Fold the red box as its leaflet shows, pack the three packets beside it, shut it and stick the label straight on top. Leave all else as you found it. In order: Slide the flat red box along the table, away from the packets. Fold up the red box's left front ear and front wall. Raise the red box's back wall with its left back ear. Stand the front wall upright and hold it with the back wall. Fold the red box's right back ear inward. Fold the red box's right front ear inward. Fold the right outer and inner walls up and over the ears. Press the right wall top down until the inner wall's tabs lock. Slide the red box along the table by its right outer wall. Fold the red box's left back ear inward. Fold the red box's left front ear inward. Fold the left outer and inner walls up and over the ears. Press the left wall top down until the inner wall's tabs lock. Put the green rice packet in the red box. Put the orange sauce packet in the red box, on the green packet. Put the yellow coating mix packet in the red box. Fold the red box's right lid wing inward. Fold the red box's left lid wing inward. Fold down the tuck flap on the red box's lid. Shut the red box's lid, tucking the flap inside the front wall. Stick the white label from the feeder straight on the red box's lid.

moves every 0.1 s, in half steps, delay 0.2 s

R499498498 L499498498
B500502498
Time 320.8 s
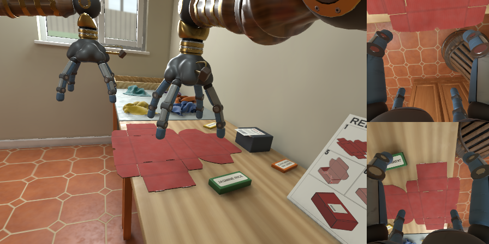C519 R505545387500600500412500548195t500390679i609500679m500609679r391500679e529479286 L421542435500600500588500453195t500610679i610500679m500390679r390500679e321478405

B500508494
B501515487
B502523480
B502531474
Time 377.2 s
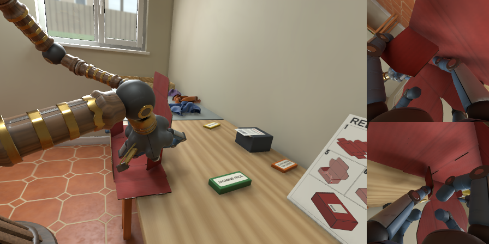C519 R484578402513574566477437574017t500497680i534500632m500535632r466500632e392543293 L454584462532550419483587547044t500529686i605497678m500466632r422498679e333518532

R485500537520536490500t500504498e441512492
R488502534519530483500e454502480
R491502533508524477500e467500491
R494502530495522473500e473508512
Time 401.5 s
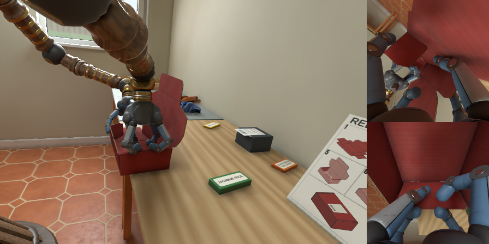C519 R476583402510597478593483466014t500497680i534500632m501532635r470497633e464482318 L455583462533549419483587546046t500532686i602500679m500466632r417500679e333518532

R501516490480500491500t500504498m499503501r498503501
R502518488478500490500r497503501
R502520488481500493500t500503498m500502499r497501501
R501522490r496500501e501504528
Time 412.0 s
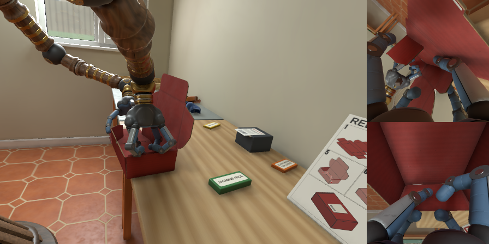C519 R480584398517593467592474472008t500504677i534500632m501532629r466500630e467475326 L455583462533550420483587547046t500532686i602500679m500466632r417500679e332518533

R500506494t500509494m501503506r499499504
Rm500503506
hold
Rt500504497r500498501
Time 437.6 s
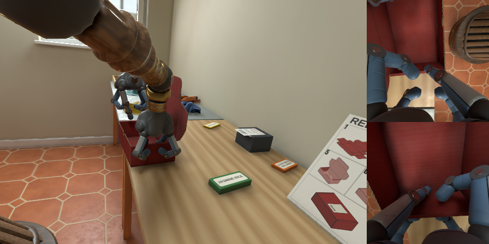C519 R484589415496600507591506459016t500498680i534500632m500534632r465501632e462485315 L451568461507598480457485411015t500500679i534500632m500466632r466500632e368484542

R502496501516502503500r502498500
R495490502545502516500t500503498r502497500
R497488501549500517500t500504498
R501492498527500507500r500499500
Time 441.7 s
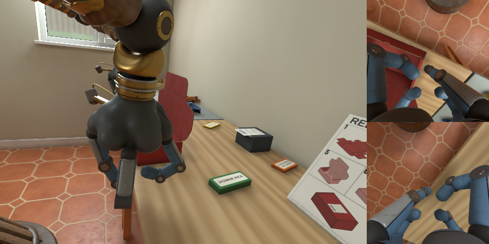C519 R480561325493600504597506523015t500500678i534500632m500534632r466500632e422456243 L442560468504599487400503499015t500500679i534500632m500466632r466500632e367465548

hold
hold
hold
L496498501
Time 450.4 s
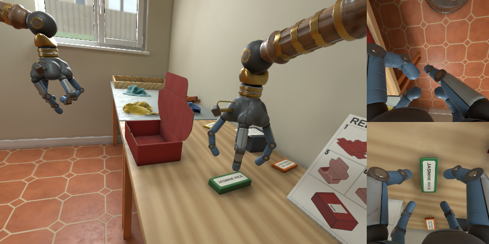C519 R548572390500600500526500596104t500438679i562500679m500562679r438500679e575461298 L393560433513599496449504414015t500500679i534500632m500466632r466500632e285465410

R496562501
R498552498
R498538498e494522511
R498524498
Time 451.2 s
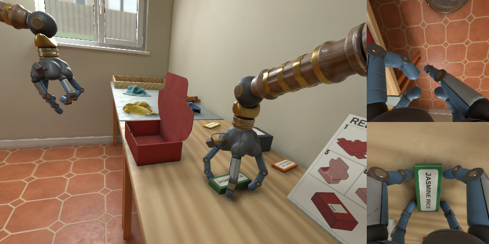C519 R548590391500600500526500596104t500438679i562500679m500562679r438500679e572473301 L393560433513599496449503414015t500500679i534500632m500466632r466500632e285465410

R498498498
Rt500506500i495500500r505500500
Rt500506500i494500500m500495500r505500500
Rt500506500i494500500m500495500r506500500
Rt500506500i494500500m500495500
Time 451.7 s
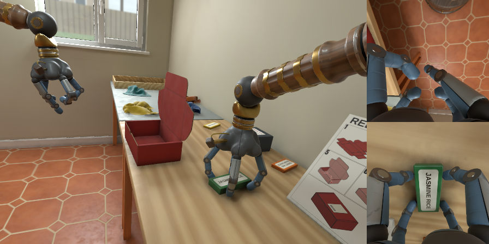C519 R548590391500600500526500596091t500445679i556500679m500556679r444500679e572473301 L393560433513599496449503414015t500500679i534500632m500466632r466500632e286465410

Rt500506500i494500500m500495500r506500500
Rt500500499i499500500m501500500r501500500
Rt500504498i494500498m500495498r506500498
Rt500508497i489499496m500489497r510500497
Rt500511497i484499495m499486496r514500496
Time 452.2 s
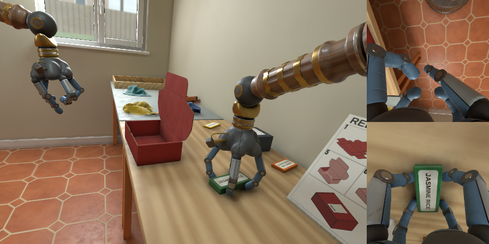C519 R548590391500600500526500596086t500448679i553500679m500554679r447500679e572473300 L393560433513599496449503414015t500500679i534500632m500466632r466500632e286465410

Ri486498496r513501497
hold
Ri487496497m498490498r511503497
R498488498r510504497
R498474498i487495497m497490498
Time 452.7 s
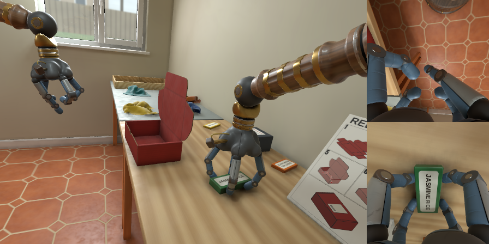C519 R548590391500600500526500596080t500451678i551502678m501550678r451498678e572473301 L393560433513599496449503414015t500500679i534500632m500466632r466500632e285465410

R498450498
R498422498e510454498
R496406499e512442498
R498402498i487494496r510505497e509444496
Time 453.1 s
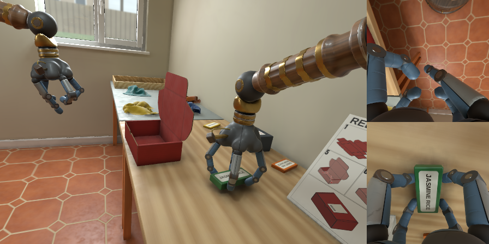C519 R548583391500600500526500596080t500451678i551502678m501550678r451499678e574466299 L393560433513599496449503414015t500500679i534500632m500466632r466500632e285465410

R498424498e506458499
R498464498
Ri487493496m496489497r510505497
hold
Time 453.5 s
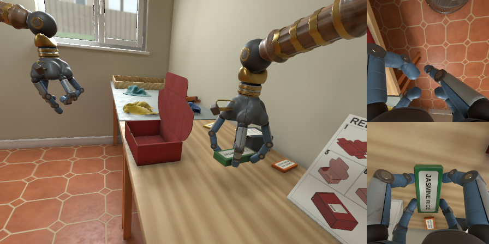C519 R547565391500600500526500596080t500451678i551501678m501550678r451499678e575457297 L393560433513599496449503414015t500500679i534500632m500466632r466500632e286465410

hold
R446484474496478503500
R394470452489458508500
R377466446479454519500i487492496m495489497r510506497e500482541
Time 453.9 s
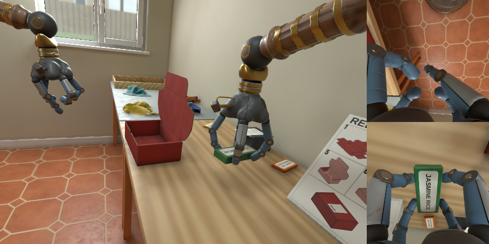C519 R546565390500600500524501597080t500451678i551501678m501550678r451499678e575457297 L393560433513599496449503414015t500500679i534500632m500466632r466500632e285465410

R376470454467454529500e495490577
R374470473454452536500
R370470494450452535500
R370472523466452523500
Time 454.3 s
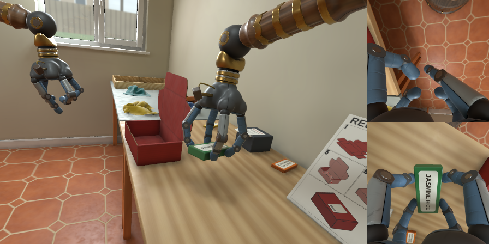C519 R519558379487597479487519597080t500451678i551501678m501550678r451499678e574455311 L393560433513599496449504414015t500500679i534500632m500466632r466500632e285465410

R373474547488450511500i487492496m494489497r510507497e446516656
R393488573513450501500e444502636
R414502597535452499500e450500604
R433512610547454501500e455504579
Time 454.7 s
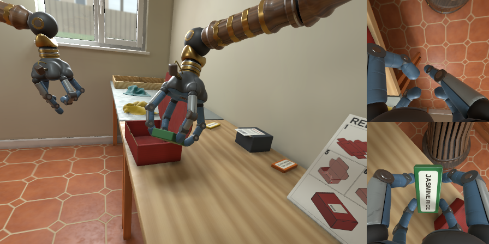C519 R492553386487589456450533580080t500451678i551501678m501550678r451499678e564458344 L393560433513599496449503414015t500500679i534500632m500466632r466500632e286465410

R444518614551454500500e462506561
R447520617547454501500e461508557
R447520619541454502500m493489497r510508497e453512561
R448520623527454501500e441514571
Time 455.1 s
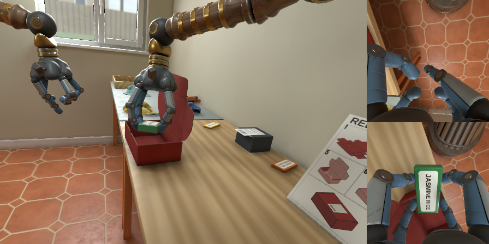C519 R478557411499599485423509564080t500451678i551501678m501550678r451499678e554459359 L393560433513599496449504414015t500500679i534500632m500466632r466500632e285465410

R452518616511458502500e432516575
R470510572504474501500e453510549
R492502522e486504513
Re500502500
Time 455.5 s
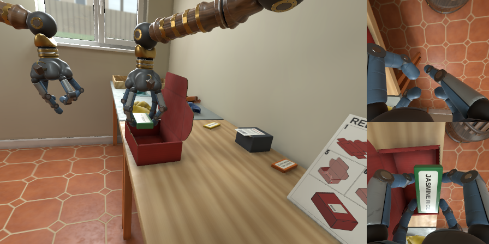C519 R467561437500600498407501536080t500451678i551501678m501550678r451500678e542461373 L393560433513599496449503414015t500500679i534500632m500466632r466500632e285465410

Rm492489497
R506502501
R527520511
R548538517502502502500
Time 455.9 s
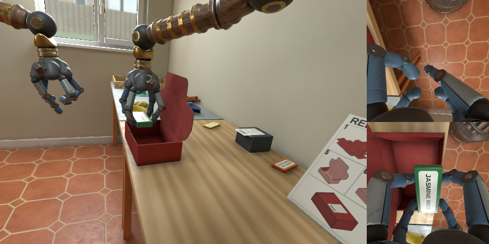C519 R467562438500600500406500535080t500451678i551501678m501550678r451500678e543461373 L393560433513599496449504414015t500500679i534500632m500466632r466500632e285465410

R546546513
R532550508
R517554505e488532502
R506560501e485532505
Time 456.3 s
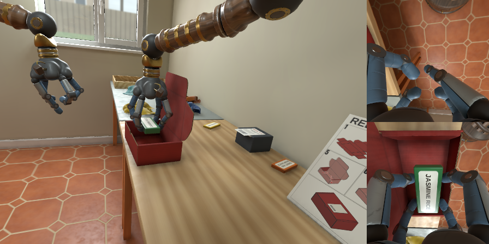C519 R475570441499600500407499536080t500451678i551501678m501550678r451500678e545467369 L393560433513599496449503414015t500500679i534500632m500466632r466500632e285465410

R502560500e483534506
R502556500e483534506
R502540500
R502524498
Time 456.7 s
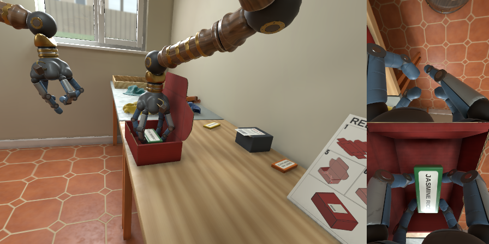C519 R477584442500600500407499536080t500451678i551501678m501550678r451500678e542474370 L393560433513599496449504414015t500500679i534500632m500466632r466500632e285465410

R502510498
hold
hold
R498496498
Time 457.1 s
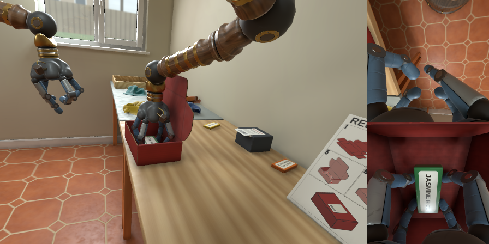C519 R477589442500600501407499536080t500451678i551501678m501550678r451500678e541476369 L393560433513599496449504414015t500500679i534500632m500466632r466500632e285465410

Rt501506499i490496498m496492498r508504498
R500498498t500502499i497498499m498497499r503502499
Rt500499500i501500500m500501500r499500500
Rt500499500m500501500
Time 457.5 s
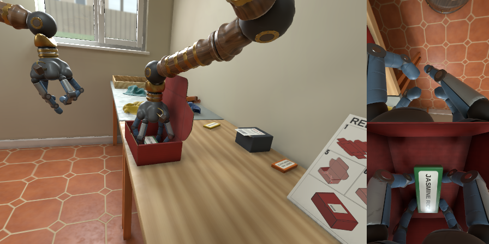C519 R477589442500600501407499536081t500450678i552502679m501551678r450499678e541476370 L393560433513599496449503414015t500500679i534500632m500466632r466500632e285465410

Rt500498500i502499500m499502500r498501500
Rt500498500i502499500m499502500r497501500
Rt500495500i504498500m499505500r495501500
Rt500494500i505498500m498506500r494502500
Rt500496500i503499500m499504500r496501500
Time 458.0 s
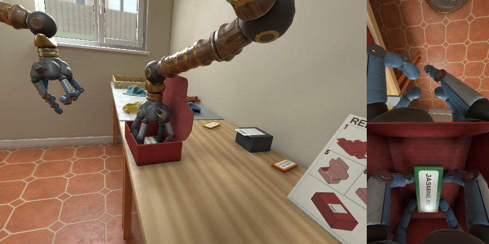C519 R477589442500600501407499536086t500448679i554502679m502553678r448499678e541476370 L393560433513599496449504414015t500500679i534500632m500466632r466500632e285465410

Rm499501500
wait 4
R502498498
hold
hold
hold
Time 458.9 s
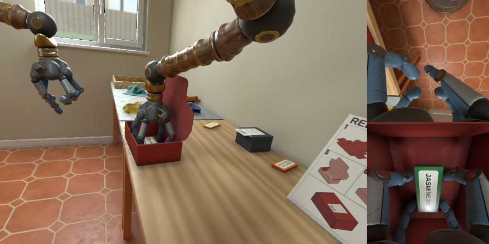C519 R477589442500600501407499536095t500443679i558500679m500557678r443500678e541476369 L393560433513599496449504414015t500500679i534500632m500466632r466500632e285465410

R499462496
R497428496e511460504
R497422496
R495432497
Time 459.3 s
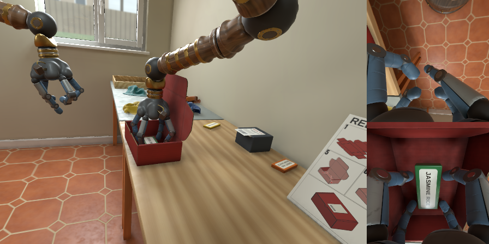C519 R477582441500600501407499536095t500443679i558500679m500557678r443500678e543471369 L393560433513599496449503414015t500500679i534500632m500466632r466500632e285465410

R489442494
R475446489500502500500
R459448478500506500500e495474513
R449450472498514500500e491476516
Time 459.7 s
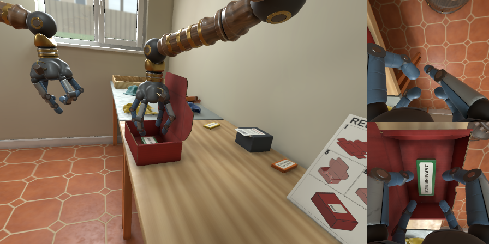C519 R474568440500600501407499536095t500443679i558500679m500557678r443500678e545465369 L393560433513599496449503414015t500500679i534500632m500466632r466500632e285465410

R465468468498532498500e492494510
R483488467498550498500e500510498
R493498467498560500500e504518491
R495498466498562500500e508516488
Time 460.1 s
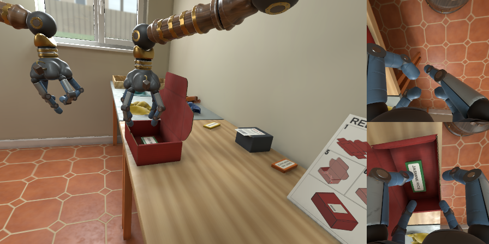C519 R467561434501600501418500557095t500443679i558500679m500557678r443500678e545462370 L393560433513599496449504414015t500500679i534500632m500466632r466500632e285465410

R493496467498562500500
R493496465498562500500
R493498465498562498500
R493498465498562498500e502518491
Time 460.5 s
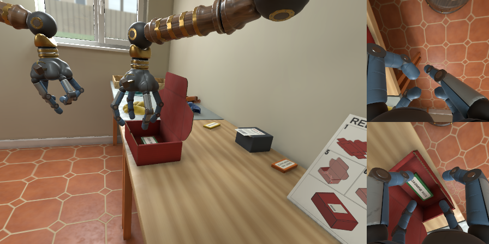C519 R465561427500600499454501589095t500443679i558500679m500557678r443500678e547466367 L393560433513599496449503414015t500500679i534500632m500466632r466500632e285465410

R491496465498562500500
R494496469498558500500
R496498480498536500500
hold
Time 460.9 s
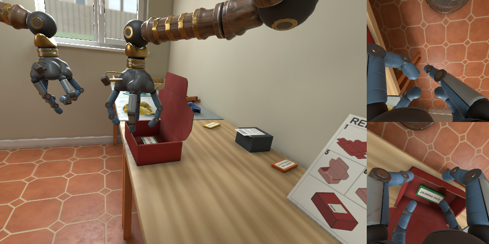C519 R464560419500600498500502600095t500443679i558500679m500557678r443500678e548471363 L393560433513599496449504414015t500500679i534500632m500466632r466500632e285465410

hold
hold
B502501500
B507505499
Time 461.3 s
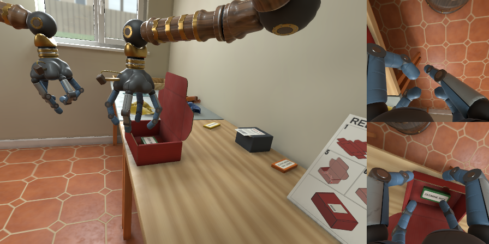C519 R463560419500600497505503600095t500443679i558500679m500557678r443500678e548472363 L393560433513599496449503414015t500500679i534500632m500466632r466500632e285465410

B514511496
B521517493
B528523492
B534527491
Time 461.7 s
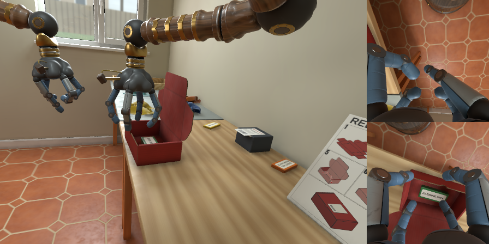C519 R462560426500600497506503600095t500443679i558500679m500557678r443500678e546472368 L391560441513599496448504415015t500500679i535500632m500466632r466500632e284465418

B538530489
B541533487
R501498496 B543534487
B543534487
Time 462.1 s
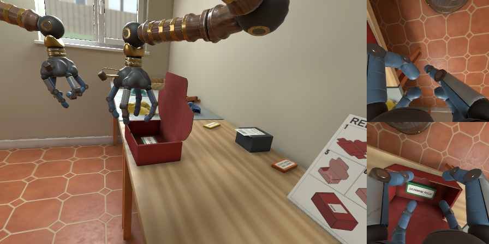C519 R457560441500600497509503600095t500443679i558500679m500557678r443500678e539472382 L387560459513599496445503416015t500500679i534500632m500466632r466500632e279465441

B542534488
B541533488
B538530489
B533527490
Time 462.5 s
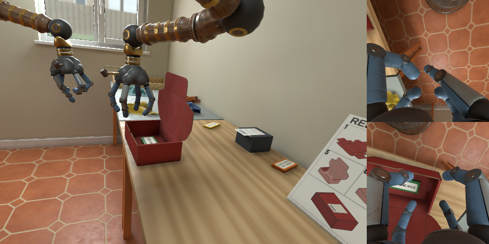C519 R452560460500600497513503599095t500443679i558500679m500557678r443500678e532472397 L382560481513599495442503419015t500500679i534500632m500466632r466500632e273465467

B528523491
B522517493
B514511496
B507506498
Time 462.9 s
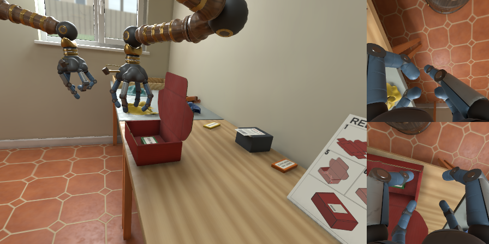C519 R448560474500600497516503599095t500443679i558500679m500557678r443500678e527472408 L380560496513599494440503420015t500500679i534500632m500466632r466500632e271465485

hold
hold
hold
hold
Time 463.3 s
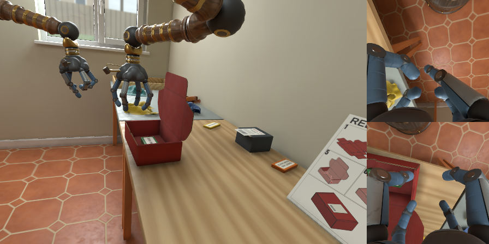C519 R448560475500600497516503599095t500443679i558500679m500557678r443500678e527472410 L380560497513599495440504420015t500500679i534500632m500466632r466500632e270465487

hold
hold
hold
hold
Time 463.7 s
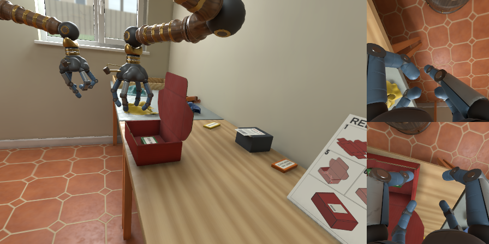C519 R448560475500600497516503599095t500443679i558500679m500557678r443500678e526472410 L380560498513599495440503420015t500500679i534500632m500466632r466500632e270465487

R512444517t500497500i503500500m500503500r497500500
R523392539e504440518
R530374547e504424520
R537378549
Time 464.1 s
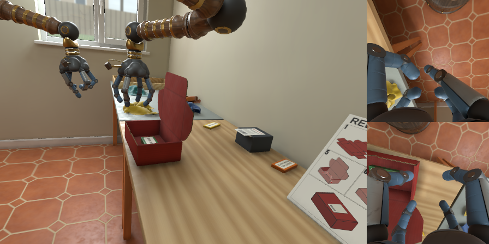C519 R452545481500600497516503599099t500440679i560500679m500559678r441500678e527465411 L380560498513599495440504420015t500500679i534500632m500466632r466500632e270465487

R559390550
R582410551
R604436548502500499500e512460486
R618460545e513470481
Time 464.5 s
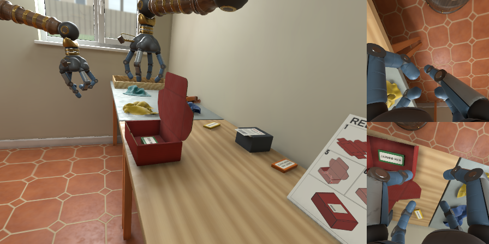C519 R463526491500600497516503599100t500440679i560500679m500560678r440500678e529452411 L380560498513599495440504420015t500500679i534500632m500466632r466500632e270465487

R627476540e514484479
R631486533e513492477
R634494517e515498474
R632500499e518498465
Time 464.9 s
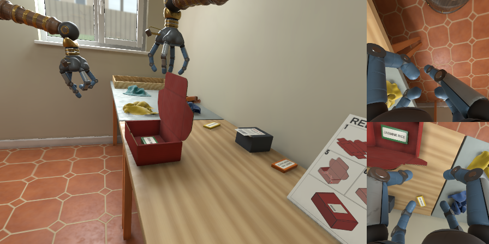C519 R491520500499600498516503599100t500440679i560500679m500560678r440500678e533448406 L380560498513599495440503420015t500500679i534500632m500466632r466500632e270465487

R627512471e524510450
R622516449e527508436
R615524433e528514425
R610528424502500499500e526520420
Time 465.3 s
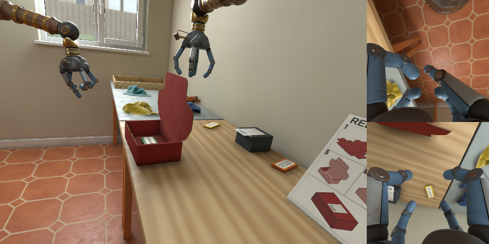C519 R520522496499600498516502599100t500440679i560500679m500560678r440500678e539448394 L380560498513599495440504420015t500500679i534500632m500466632r466500632e270465487

R607528421e522516421
R605526421501500497500e517516425
R603528422e513514430
R602528420e509514438
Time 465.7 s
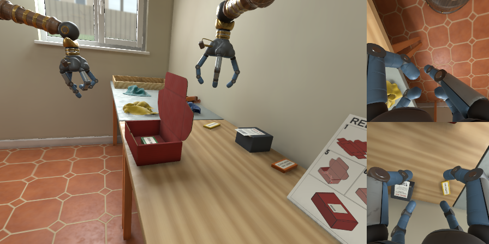C519 R544528479499600499515501599100t500440679i560500679m500560678r440500678e544452374 L380560498513599495440504420015t500500679i534500632m500466632r466500632e270465487

R604526419e506516441
R605526421e504512448
R603530422e501512453
R600534421e500516460
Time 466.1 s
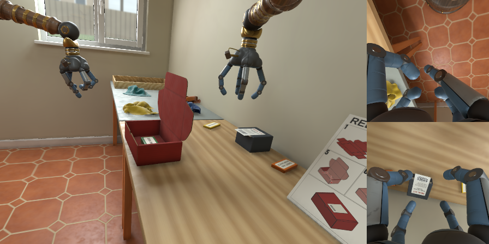C519 R571536459499600499515501599100t500440679i560500679m500560678r440500678e546455360 L380560498513599495440504420015t500500679i534500632m500466632r466500632e270465487

R597544424e496526470
R593556425501500497500e495534478
R588568427e496534487
R580578429e494540496
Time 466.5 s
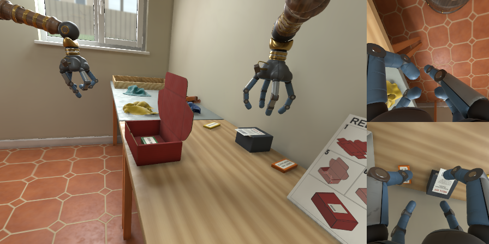C519 R591545444499600500515500599100t500440679i560500679m500560678r440500678e545460351 L380560498513599495440503420015t500500679i534500632m500466632r466500632e270465487

R577584433e491546505
R570578439e490542516
R540548462
hold
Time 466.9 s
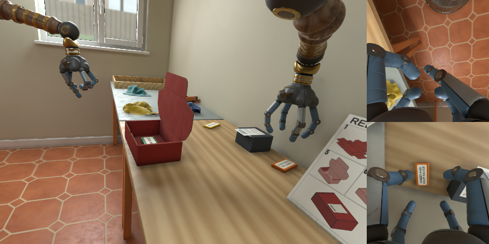C519 R608564429499600500515500599100t500440679i560500679m500560678r440500678e544469351 L380560498513599495440504420015t500500679i534500632m500466632r466500632e270465487

R496496499
hold
hold
R498498501
